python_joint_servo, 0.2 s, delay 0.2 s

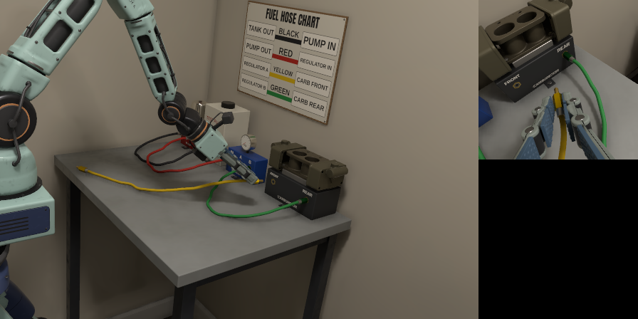R joints -9 32 -7 123 43 -29 162, 625 -79 106, 71 -34 -62, -43 -90 0, 15. Torso joints 359. Base. Camera -186 -954 580, 62 71 -34, 77 -62 12
arm.servo_j([-0.153, 0.557, -0.129, 2.150, 0.745, -0.500, 2.832])
arm.gripper.move(0.015)
torso.move(0.359)
base.move(0.000, 0.000, 0.000)

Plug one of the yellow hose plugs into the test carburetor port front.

arm.servo_j([0.236, 0.663, 0.229, 2.059, 0.342, -0.500, 2.791])
arm.gripper.move(0.000)
